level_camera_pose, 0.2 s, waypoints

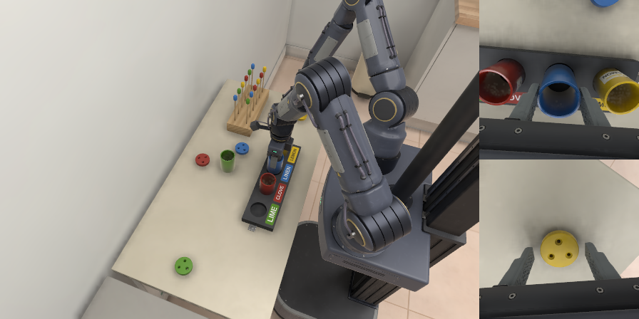R 278 995 986, 0 100 0, 97 0 24, 70. L 146 934 698, 0 100 0, 35 0 94, 54. Base. Camera 1023, 2 80 60, 100 -2 0
R569749497500600500597500524070 L537733425500600500535500594054 B500500500

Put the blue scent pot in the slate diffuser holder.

R570751497500600500597500524070 L537737425500600500535500594049
